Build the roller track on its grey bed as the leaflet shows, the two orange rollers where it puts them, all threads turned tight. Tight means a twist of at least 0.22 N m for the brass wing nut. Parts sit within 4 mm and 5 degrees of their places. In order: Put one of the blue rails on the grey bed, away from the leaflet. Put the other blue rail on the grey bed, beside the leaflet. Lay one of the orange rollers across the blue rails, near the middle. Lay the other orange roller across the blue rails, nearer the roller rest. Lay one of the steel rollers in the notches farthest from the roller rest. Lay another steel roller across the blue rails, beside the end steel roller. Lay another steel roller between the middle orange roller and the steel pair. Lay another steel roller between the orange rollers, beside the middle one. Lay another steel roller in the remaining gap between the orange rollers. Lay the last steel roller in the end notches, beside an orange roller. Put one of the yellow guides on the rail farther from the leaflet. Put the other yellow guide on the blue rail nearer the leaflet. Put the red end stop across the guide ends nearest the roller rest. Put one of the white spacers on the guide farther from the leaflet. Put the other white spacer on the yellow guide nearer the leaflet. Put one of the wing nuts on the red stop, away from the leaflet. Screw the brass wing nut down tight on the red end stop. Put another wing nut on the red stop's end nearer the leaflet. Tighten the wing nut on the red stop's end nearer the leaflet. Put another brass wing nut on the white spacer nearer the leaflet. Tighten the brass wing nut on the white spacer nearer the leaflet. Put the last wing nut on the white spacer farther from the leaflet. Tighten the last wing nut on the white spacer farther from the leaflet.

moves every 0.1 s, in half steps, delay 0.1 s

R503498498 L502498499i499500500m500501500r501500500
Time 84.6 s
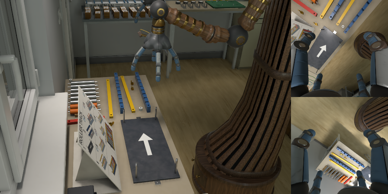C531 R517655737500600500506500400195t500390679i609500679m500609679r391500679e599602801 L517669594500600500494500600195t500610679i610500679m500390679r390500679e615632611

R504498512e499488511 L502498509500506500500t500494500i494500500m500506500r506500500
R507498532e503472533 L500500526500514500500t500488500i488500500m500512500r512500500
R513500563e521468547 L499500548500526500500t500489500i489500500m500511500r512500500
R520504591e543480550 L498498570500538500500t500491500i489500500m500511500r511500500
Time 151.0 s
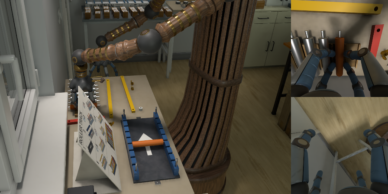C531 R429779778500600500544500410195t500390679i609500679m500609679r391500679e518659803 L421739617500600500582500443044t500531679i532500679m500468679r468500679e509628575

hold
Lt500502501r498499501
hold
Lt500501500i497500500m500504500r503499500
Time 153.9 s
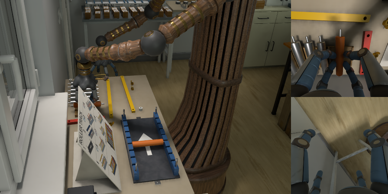C531 R428779778500600500544500410195t500390679i609500679m500609679r391500679e518658803 L428733613499600500582500443035t500529678i525499677m502475678r474502678e514626564

L585454450
L585454450i489509494m492515492r514491492e561480425
L585456450e562476430
L587458449e566478434
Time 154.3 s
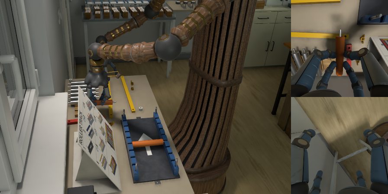C531 R429778778500600500544500410195t500390679i609500679m500609679r391500679e518658803 L446723602499600500582501443035t500529678i525499677m502475678r474502678e529622545

L589460449e569480439
L588462447i489510494r514490493e572476442
L590472446e575478447
L593486446e580486453
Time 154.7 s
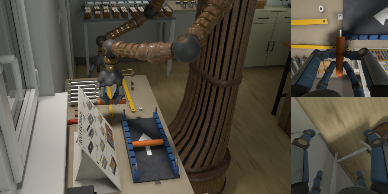C531 R429778778500600500544500410195t500390679i609500679m500609679r391500679e518658803 L464714591499600500582501443035t500529678i525499677m502475678r474502677e546617530

L593502446e584490458
L591520445m490515492r514490493
L588532447
L582538452
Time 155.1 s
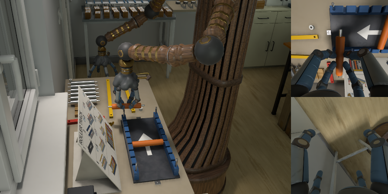C531 R429778778500600500544500410195t500390679i609500679m500609679r391500679e517659803 L486716578499600500582501443035t500529678i525499677m502475678r474502678e570615519

L573538457
L557532466
L542528475e531498494
L531524484e516500498
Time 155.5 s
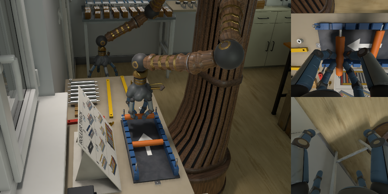C531 R429778778500600500544500410195t500390679i609500679m500609679r391500679e517659803 L500724570499600500582501443035t500529678i525499677m502475678r474502678e583616516

L520520490
L509512495
L503504498t501490495m489515492r514489493
hold
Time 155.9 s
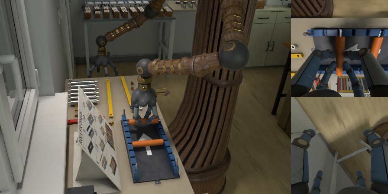C531 R429778778500600500544500410195t500390679i609500679m500609679r391500679e517659803 L503728568500600500582500443035t500529678i525499677m502475678r474502678e585617516

hold
hold
hold
L498508501499498498500
L497518502500496497500
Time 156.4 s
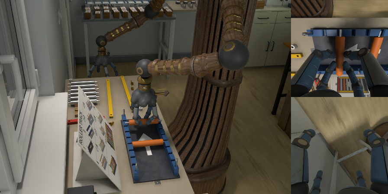C531 R429778778500600500544500410195t500390679i609500679m500609679r391500679e517659803 L503728568500600500582500443035t500529678i525499677m502475678r474502678e585617516

L500522503502496499500
L501520502
L502518499
L503514500
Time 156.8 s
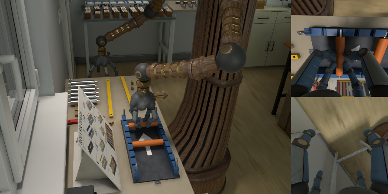C531 R429778778500600500544500410195t500390679i609500679m500609679r391500679e517659803 L503733568501600501583499445035t500529677i525499677m502475678r474502678e584621518

L503508500
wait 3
Lt501489495
L502500499
hold
hold
Lt501492496i492507496m492512494r511492495
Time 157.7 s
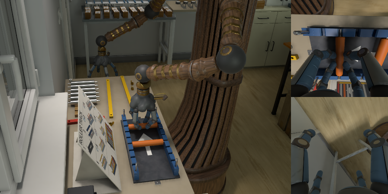C531 R429778778500600500544500410195t500390679i609500679m500609679r391500679e517659803 L503735568501600500583500445035t500529678i525499677m502475678r473502678e584622518

Lt500497499i497502499m497504499r504497499
L503498500t500501500i501500500m500499500r499500500
L501494502t500501500i501500500m500499500r499500500
L494478505t500502500i502501500m499498500r498499500
L484460512t500502500i502501500m499498500r497499500
L468444527t500502500i505501500m499494500r496499500
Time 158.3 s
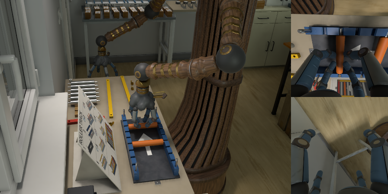C531 R429778778500600500544500410195t500390679i609500679m500609679r391500679e517659803 L501732569501600500584500445039t500531678i527499677m502473678r472502678e583621518

L451434538i505501501r496499501
L441430545t500501501i505501502m499495501r496499501e429476506
L438432548t500501501i503501501m499497501e423476511
L433438551m499498501e421482518
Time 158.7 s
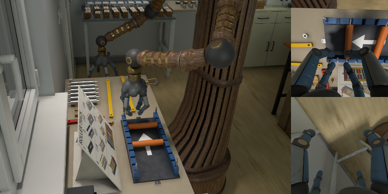C531 R429778778500600500544500410195t500390679i609500679m500609679r391500679e517659803 L490717577501600500583499445046t500533678i533500679m501467678r467501679e573617519

L430446554i501500500m499499500r499499500e417488526
L426462557e414496533
L421478558e409502542
L418498561e411510551
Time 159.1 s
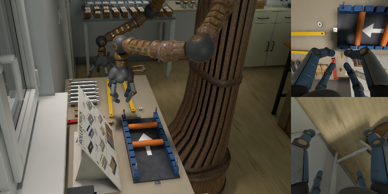C531 R429779778500600500544500410195t500390679i609500679m500609679r391500679e517658803 L474708590501600500583499445048t500534679i534500679m500466679r466500679e555614524

L418514558e414516559
L421526558500500503500e419520562
L421530558e423520567
L420528557e426518572
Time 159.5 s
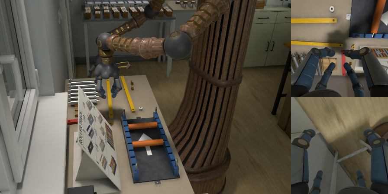C531 R428779778500600500544500410195t500390679i609500679m500609679r391500679e517659803 L456711603502600500583499445048t500534679i534500679m500466679r466500679e535617536

L420528557500502503500e429516578
L420530557e431516581
L420528557e435512586
L423526554e439510588
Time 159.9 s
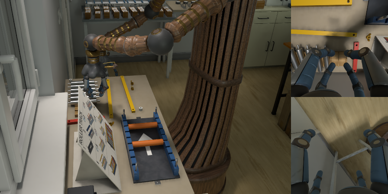C531 R429779778500600500544500410195t500390679i609500679m500609679r391500679e518658803 L437718615502600500583498444048t500534679i534500679m500466679r466500679e519620553

L428526550e447510589
L442524540e460510576
L461520528e472506559
L471518518
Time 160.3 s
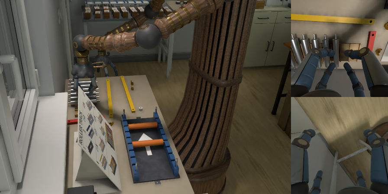C531 R428779778500600500544500410195t500390679i609500679m500609679r391500679e518658803 L423723626502600500583498444048t500534679i534500679m500466679r466500679e507622571

L480518513
L491514505
L500506500
hold
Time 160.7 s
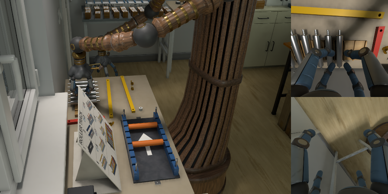C531 R429779778500600500544500410195t500390679i609500679m500609679r391500679e518658803 L419727628501600500583499444048t500534679i534500679m500466679r466500679e504623579

hold
hold
hold
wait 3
L503512498t500498499i498500499m500502499r502500499
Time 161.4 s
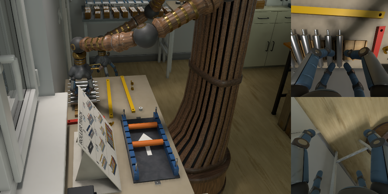C531 R428779778500600500544500410195t500390679i609500679m500609679r391500679e518658803 L419727628501600500583499444048t500534679i534500679m500466679r466500679e505623578

L503528498t500495498i493500497m500507497r507500497
L504536499t500499500i498500500m500502500r502500500
L504536499500500503500t500496499i494500498m500506498r506500498
L504530499t500493497i490500496m500510496r510500496
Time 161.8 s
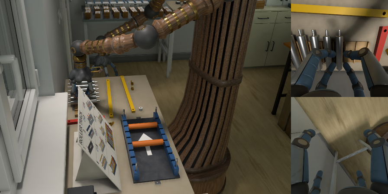C531 R429779778500600500544500410195t500390679i609500679m500609679r391500679e518658803 L419732628501600500583499444041t500531678i529500677m500470677r470500677e505626581

L503522498t500502501i503500501m500498501r498500501
L502516499i506500503m500494503
L504518499i509500504m499491504r492499504
L503512500i504500502m500496502
